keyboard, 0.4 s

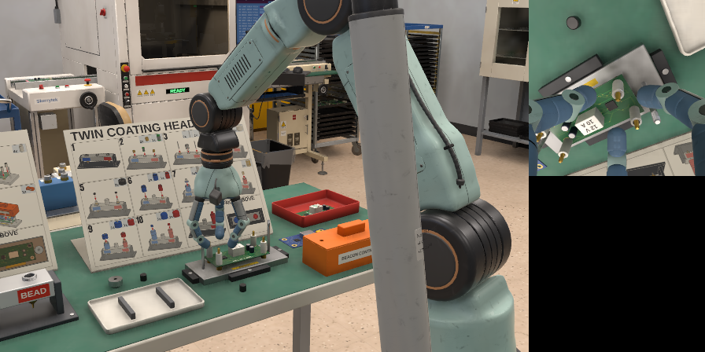R -89 454 1084, 0 100 0, -88 0 47, 40, tips 0 -28 147, 25 14 147, -24 14 147. Base. Camera 1394, 0 29 96, 100 0 0

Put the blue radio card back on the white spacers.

> d58 r12 w61 e10
